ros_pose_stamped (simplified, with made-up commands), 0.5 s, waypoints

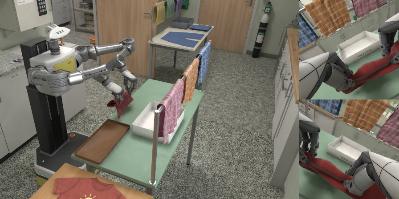R 575 -26 947, 4 18 -98, 100 -1 3, 0, tips 16 36 133, 25 50 134, 4 51 136, -12 57 130. L 574 116 947, 3 -18 -98, -100 0 -3, 0, tips 16 -38 136, 26 -55 136, 9 -55 136, -11 -53 132. Base. Camera 1317 -1319 1847, -32 80 -51, 92 40 4
right_pose: {position: {x: 0.5745, y: -0.0256, z: 0.9468}, orientation: {x: -0.706, y: -0.702, z: -0.075, w: 0.051}}
right_gripper: {position: 0.0000}
right_thumb: {thumb_x: 0.0162, thumb_y: 0.0357, thumb_z: 0.1332}
right_index: {index_x: 0.0253, index_y: 0.0500, index_z: 0.1342}
right_middle: {middle_x: 0.0038, middle_y: 0.0512, middle_z: 0.1358}
right_ring: {ring_x: -0.0117, ring_y: 0.0568, ring_z: 0.1303}
left_pose: {position: {x: 0.5745, y: 0.1160, z: 0.9468}, orientation: {x: 0.704, y: -0.704, z: 0.073, w: 0.052}}
left_gripper: {position: 0.0004}
left_thumb: {thumb_x: 0.0164, thumb_y: -0.0383, thumb_z: 0.1356}
left_index: {index_x: 0.0263, index_y: -0.0548, index_z: 0.1359}
left_middle: {middle_x: 0.0086, middle_y: -0.0551, middle_z: 0.1359}
left_ring: {ring_x: -0.0115, ring_y: -0.0534, ring_z: 0.1321}
base: {forward: 0.0000, left: 0.0000, turn_left: 0.000}

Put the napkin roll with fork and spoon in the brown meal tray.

right_pose: {position: {x: 0.5741, y: -0.0255, z: 0.9473}, orientation: {x: -0.706, y: -0.702, z: -0.075, w: 0.050}}
right_thumb: {thumb_x: 0.0191, thumb_y: 0.0643, thumb_z: 0.1215}
right_index: {index_x: 0.0199, index_y: 0.0353, index_z: 0.1270}
right_middle: {middle_x: 0.0052, middle_y: 0.0423, middle_z: 0.1306}
right_ring: {ring_x: -0.0112, ring_y: 0.0551, ring_z: 0.1295}
left_pose: {position: {x: 0.5741, y: 0.1162, z: 0.9472}, orientation: {x: 0.704, y: -0.704, z: 0.073, w: 0.051}}
left_gripper: {position: 0.0000}
left_thumb: {thumb_x: 0.0214, thumb_y: -0.0753, thumb_z: 0.1186}
left_index: {index_x: 0.0200, index_y: -0.0349, index_z: 0.1267}
left_middle: {middle_x: 0.0060, middle_y: -0.0442, middle_z: 0.1300}
left_ring: {ring_x: -0.0114, ring_y: -0.0514, ring_z: 0.1314}
base: {forward: -0.0003, left: -0.0100, turn_left: 0.000}
